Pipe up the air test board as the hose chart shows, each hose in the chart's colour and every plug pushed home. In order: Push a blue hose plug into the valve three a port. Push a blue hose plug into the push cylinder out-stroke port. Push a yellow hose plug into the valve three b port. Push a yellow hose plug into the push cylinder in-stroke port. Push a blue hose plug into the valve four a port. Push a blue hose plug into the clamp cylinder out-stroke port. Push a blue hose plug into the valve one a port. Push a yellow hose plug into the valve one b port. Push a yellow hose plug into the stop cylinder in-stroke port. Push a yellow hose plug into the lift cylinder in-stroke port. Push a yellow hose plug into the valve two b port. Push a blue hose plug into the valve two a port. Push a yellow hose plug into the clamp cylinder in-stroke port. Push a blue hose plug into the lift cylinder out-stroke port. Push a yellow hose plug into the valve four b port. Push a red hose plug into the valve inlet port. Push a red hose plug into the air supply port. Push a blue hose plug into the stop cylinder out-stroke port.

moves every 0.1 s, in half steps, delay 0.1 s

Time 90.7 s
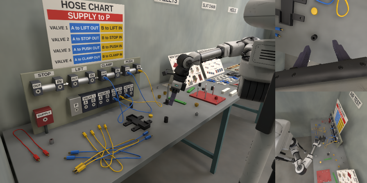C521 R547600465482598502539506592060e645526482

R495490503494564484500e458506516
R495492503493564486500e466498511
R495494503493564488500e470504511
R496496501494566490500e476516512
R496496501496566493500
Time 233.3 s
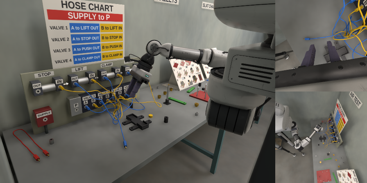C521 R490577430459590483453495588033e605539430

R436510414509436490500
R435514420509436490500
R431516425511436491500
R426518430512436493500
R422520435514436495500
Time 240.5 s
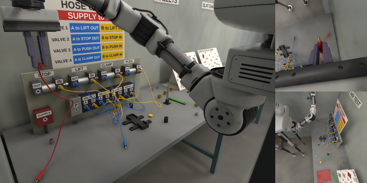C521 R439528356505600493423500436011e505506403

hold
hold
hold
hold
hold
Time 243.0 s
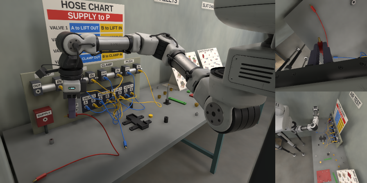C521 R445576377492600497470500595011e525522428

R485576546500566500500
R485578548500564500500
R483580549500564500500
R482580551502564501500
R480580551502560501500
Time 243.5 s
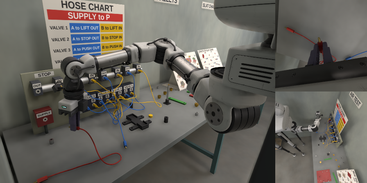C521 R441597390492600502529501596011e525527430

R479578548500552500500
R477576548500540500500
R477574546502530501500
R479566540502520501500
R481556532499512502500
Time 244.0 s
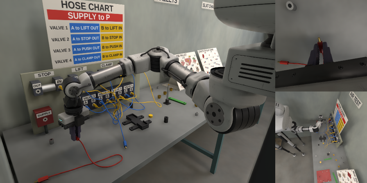C521 R436617402494600505563500577011e521535431

R482544522499506502500
R486534515502502501511
R492518506
hold
hold
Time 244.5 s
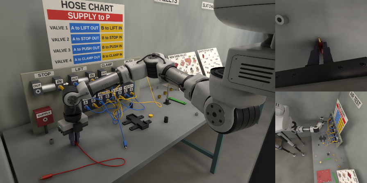C521 R432626407494600506566500575011e518542431

hold
hold
R500500500501500502500
R500498500509500511500
R502496501518500519500
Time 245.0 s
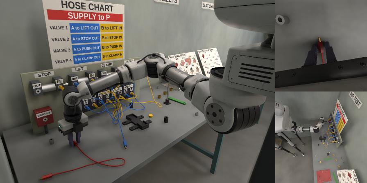C521 R432626407492599507566500575022e518542431

R500494500522500525500e521482508
R499496502522502527500
R499498502522502527500
R502498501524500525500
R502498499524500525500
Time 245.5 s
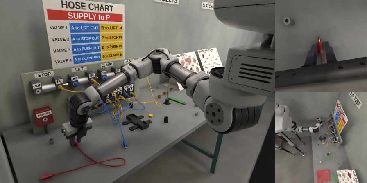C521 R432625407470592527567500574022e523537432

R500500500522500527500
R499500502522500527500
R502500501524500525500e492506498
R501498498524500525500
R500498500522500525500
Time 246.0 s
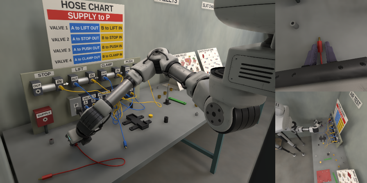C521 R432624407450574545567500575022e522537432

R500500500512502516500
R500500500505500505500
R498498499502500501500
hold
R500500500
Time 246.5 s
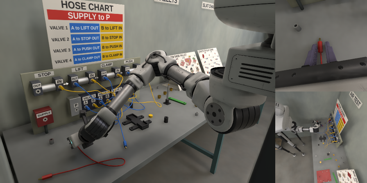C521 R432624407444566551567500574022e521540432

hold
R498502499
R495504496498500499478
R495504496
hold
hold
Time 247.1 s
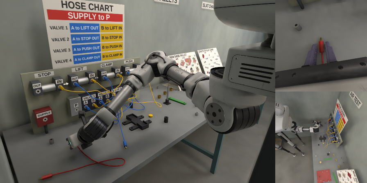C521 R431624406444566550567501574022e520540432

hold
hold
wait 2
R502484499
R502466499502500499500e505470497
R505440504505502495500e506446491
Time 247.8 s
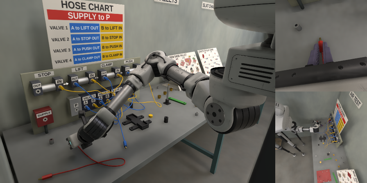C521 R432623406444566550567501574011e521540432

R506422516509504490500e508432486
R501424556518508480500e512454493
R495440596526510474500e511474497
R491458609523510475500e510486501
R489468601517508482500e516506511
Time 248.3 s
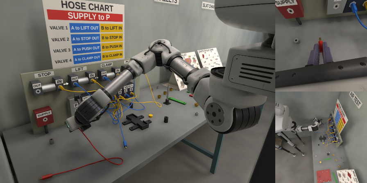C521 R432607417456566561569483570011e523528430

R489486586511504491500e515522514
R486506573
R489514557
R491510539500500500500
R497504520
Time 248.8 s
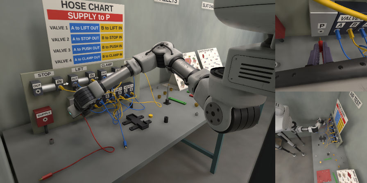C521 R429604439464564568570470565011e527531432

hold
R500500500
hold
hold
hold
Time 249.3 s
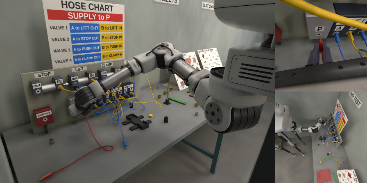C521 R429605441464564568570470565011e527532433

R495502505
R489502509499500502500
R487502509
R490502508
R492500508
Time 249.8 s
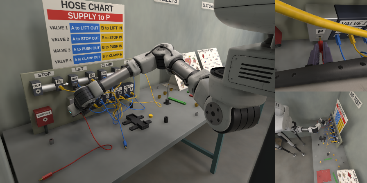C521 R427605443463564568570471565011e527533433

R491500510
R488502513501498502500
R485504517
R483504518503496503500
R482504522503498503500
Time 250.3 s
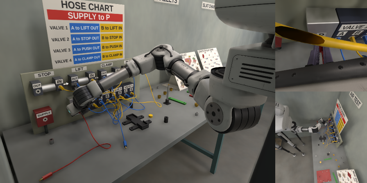C521 R426605445463564568570471565011e526534433

R482504520
hold
R492502508499498502500
R500500500498498499500
R501498498498500499500
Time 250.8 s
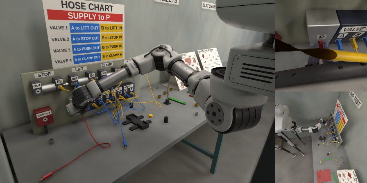C521 R425605446463564568570471565011e525534433

hold
R501500498
hold
hold
hold
R501500498500500500516
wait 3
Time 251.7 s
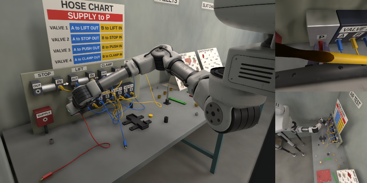C521 R425605446463564568570471565011e526534433

hold
hold
hold
hold
R505490491
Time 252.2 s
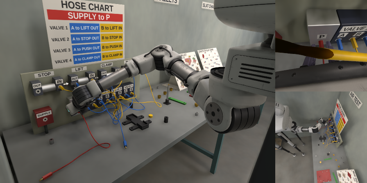C521 R425605445463564567570471565027e526534433

R513478476
R524460459e512464495
R532448444498498499500e516458494
R532446428498490499500e528482505
R528456419496482499500e530496510
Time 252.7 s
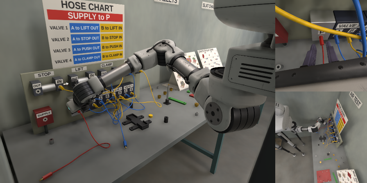C521 R429598437463564567570472566027e528527432

R516480411494466500500
R505502406491450502500
R495522410489442503500
R490532414489438503500
R488534416489438503500e531522515
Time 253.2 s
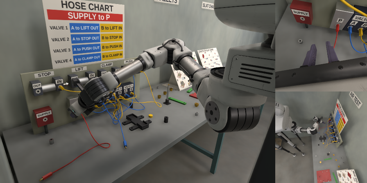C521 R432594414442567547544477587027e538528435

R488532416487438501500
R490526416487438501500
R492522415488436499500
R493518413488436497500e494476492
R494514415488438497500e481470487
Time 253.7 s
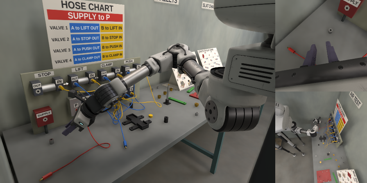C521 R429601392428570503490486599027e543532438

R497516429490446497500e476478487
R499520444490452497500e469484485
R498526454493456496500e477528502
R498536462495454496500e485596519
R503546466493454494500
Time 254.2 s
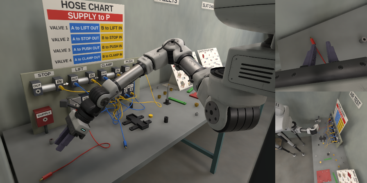C521 R429606375439571465446495584027e537529436

R503538474495464496500
R503524482496476499500
R502512492498488499500
hold
hold
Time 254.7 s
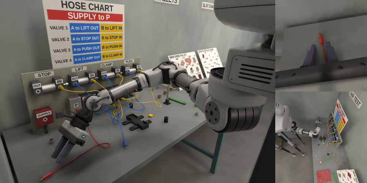C521 R429615369453571447425500566027e535552439

R498502499
R494510492
R486522484502498501500
R480534474
R477540471500498500500
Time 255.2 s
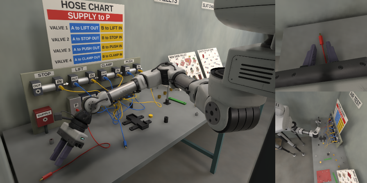C521 R428617367454571447424500565027e533553438

R480536474
R484526481
R491514489
hold
hold
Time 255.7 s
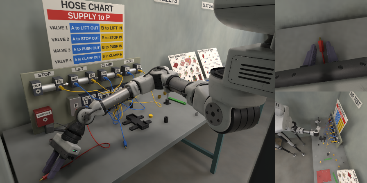C521 R423625362454571446424500565027e525557435

R500500500500500500473
hold
hold
hold
hold
hold
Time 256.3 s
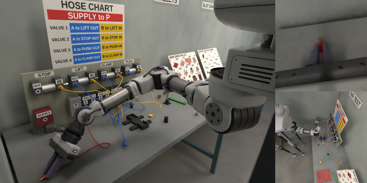C521 R423625361454571446424500565011e525557435

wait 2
R501482502
R502466507500502500500
R500450516500518500500
R495444526500534500500
R492454529502540501500
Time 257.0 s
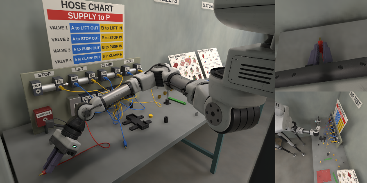C521 R423619363452571449427500568011e527551436

R491470525500540500500e492394475
R492480523499542498500e501454490
R488478528499550498500e512514509
R486474538500560500500e512544516
R484470543501566502500e503544511
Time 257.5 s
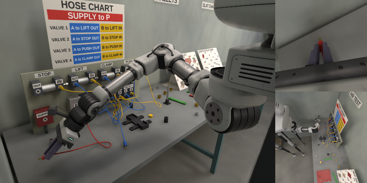C521 R421610370436571471458500591011e528533433

R484468545501568502500e489534503
R484470550499566502500e474518491
R486476552500566500500e465502484
R486480558502566501500e458494478
R488480561502566501500e455480473
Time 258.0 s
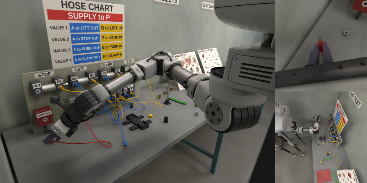C521 R417602384431570516522500597011e522540432

R485484571500566500500e456478471
R482490576500564500500
R470500579502554499500
R461512576501540498500
R454522568500522500500
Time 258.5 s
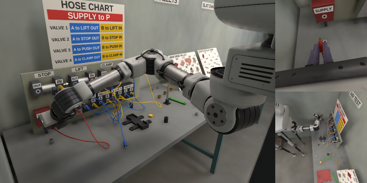C521 R412599401447570548567500575011e513538427

R455526558
R461524543
R471518531
R483510516
hold
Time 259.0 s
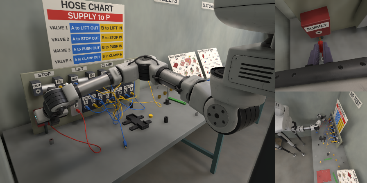C521 R402604415452570553574500567011e508544425

R500500500
hold
hold
R497500503
R492500508498502499500
R489500509
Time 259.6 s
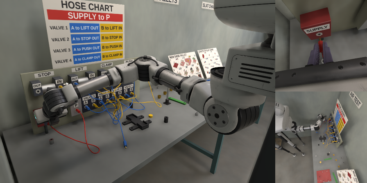C521 R401605416452570553574500568011e508544425

R492500508
R494500509
R491500510
R488502513502500501500
R485502517505500504500
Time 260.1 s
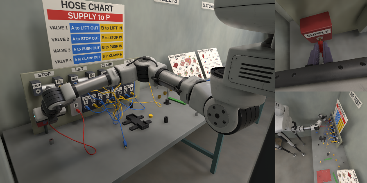C521 R399605419453571552574500567011e507545424

R483502518
R482504520503500505500
R482504520
hold
R494500507500498500500
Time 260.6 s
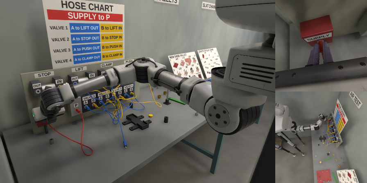C521 R397605421452569554574500567011e506546423

R501498498499500498500
R503496497498500499500
hold
hold
R502496499500500500516
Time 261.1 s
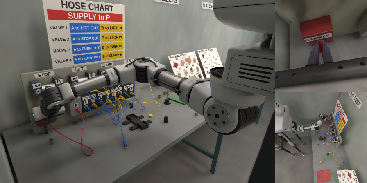C521 R397605421452570553574500567011e507545424

hold
hold
hold
hold
R500502500
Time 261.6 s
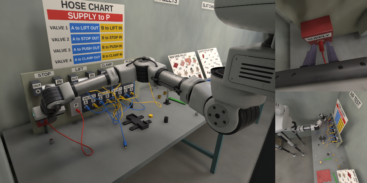C521 R398605420452570553574500567027e507545424

hold
hold
R508488492
R518474480e508474502
R533452463
R547436450501496498500
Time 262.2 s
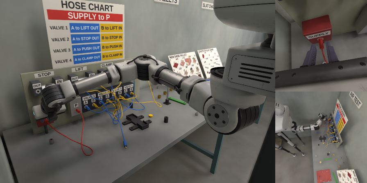C521 R400601417452570553574500567027e508543424

R560436446499482498500
R570450449499468496506
R572472455497450495500
R571490461498438493500
R569502469498434493500
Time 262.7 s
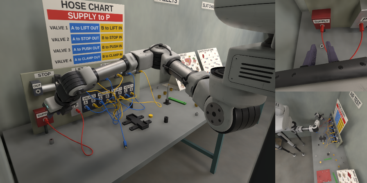C521 R417589404441572537553499585027e522532431

R566508472498432493500e605498535
R567512475498432493500e604500528
R568512479497432495500e600504521
R571516484499432496500
R571518490499432496500
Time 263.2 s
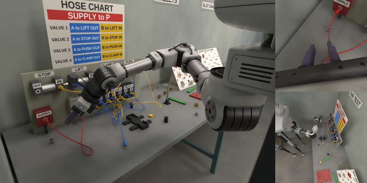C521 R434591398435576499495498600033e549532439

R573520499500432494500
R575524506501432496500
R577528513501432496500
R580532520501432496500
R580534526503432497500
